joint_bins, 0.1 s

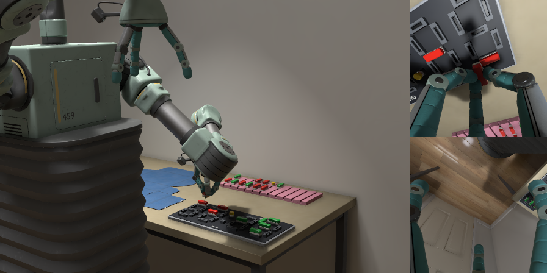R joints 119 22 -78 103 -106 133 129, 382 -66 507, 0 0 -100, 0 100 0, 142, tips 0 -82 147, 71 41 147, -71 41 147. L joints 51 1 107 134 -1 -136 -85, 146 460 72, 0 0 -100, -100 0 0, 5, tips 0 15 145, 7 -6 143, -2 -7 145. Torso joints 457. Base. Camera 1074 -831 590, -57 79 -21, 81 58 -3

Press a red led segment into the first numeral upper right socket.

128 128 128 128 128 128 128 255 128 128 128 128 128 128 128 128 128 128 126 129 128 129 129 128 82 128 128 128 128 128 128 128 128 128 128 128 128 128
